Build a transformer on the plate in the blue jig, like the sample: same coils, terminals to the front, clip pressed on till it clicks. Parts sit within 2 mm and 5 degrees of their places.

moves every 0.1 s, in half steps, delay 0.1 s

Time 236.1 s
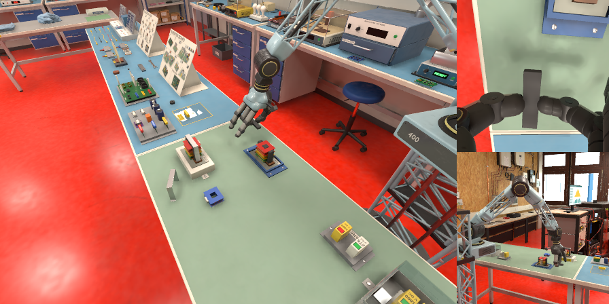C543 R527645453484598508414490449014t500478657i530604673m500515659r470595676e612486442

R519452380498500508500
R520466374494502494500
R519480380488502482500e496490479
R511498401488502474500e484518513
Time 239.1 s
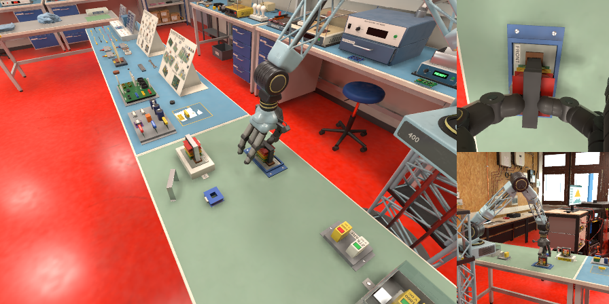C543 R533644415503600503413504451016t500477657i530604673m500516660r470595676e602485431

Rt500499500
Rt500499500m500501500
Rt500499500i500502499m500501500r500502499
Rt500495500i500504497m500506500r500505498
Rt500491500i500509494m500511499r500514492
Rt500493501i500510493m500509500r500517491
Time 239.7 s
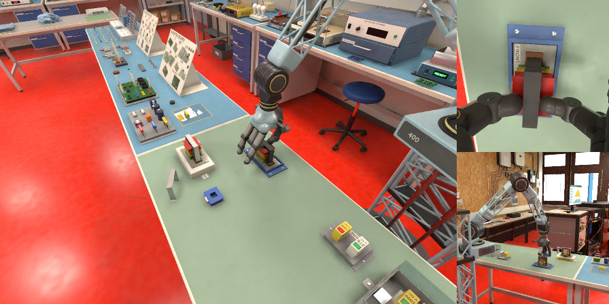C543 R533644415503600503413504451026t500473657i530607671m500522660r470600673e602485431

Rt500498500i500511492m500505500r500520488
Rr500512492
Rt500502500r500510492
Ri500505496
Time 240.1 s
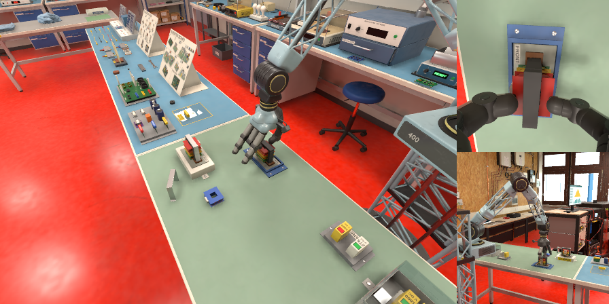C543 R533644415503600503413504451033t500471657i530615665m500527660r470621660e602485431

Ri500505496r500505495
Ri500505496
Ri500505496
Ri500505496
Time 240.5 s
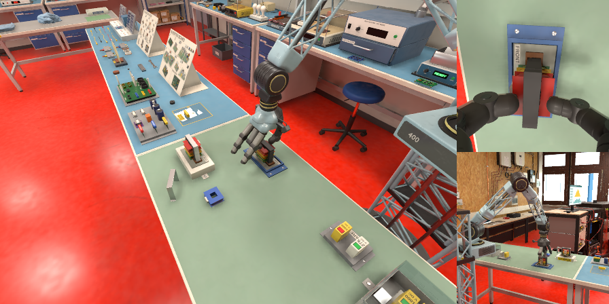C543 R533644415503600503413504451033t500471658i530620662m500527660r470624657e602485431

R500496500i500505495r500501500
R500492500
R500482500i500504496
R500470500i500503497
